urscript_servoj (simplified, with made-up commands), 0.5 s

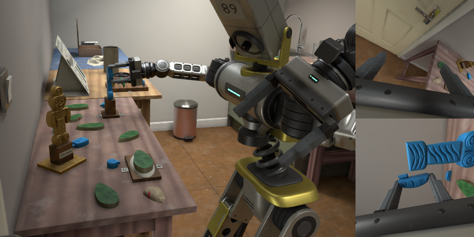R joints 110 129 -106 113 122 -14 38, 369 -575 195, 99 -9 -9, -10 -13 -99, 54. L joints 93 119 -43 125 -62 82 33, 278 411 316, 72 -14 -68, 14 -93 34, 110. Torso joints 407. Base. Camera 569 849 514, -31 -89 -33, -95 31 4
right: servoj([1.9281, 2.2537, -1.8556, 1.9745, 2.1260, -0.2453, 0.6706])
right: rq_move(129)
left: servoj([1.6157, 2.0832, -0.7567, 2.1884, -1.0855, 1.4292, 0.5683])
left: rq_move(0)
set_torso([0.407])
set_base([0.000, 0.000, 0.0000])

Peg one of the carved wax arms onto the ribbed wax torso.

right: servoj([1.8482, 2.2411, -1.8983, 2.0282, 2.1501, 0.0381, 0.7915])
right: rq_move(152)
set_base([0.000, 0.000, 0.0001])
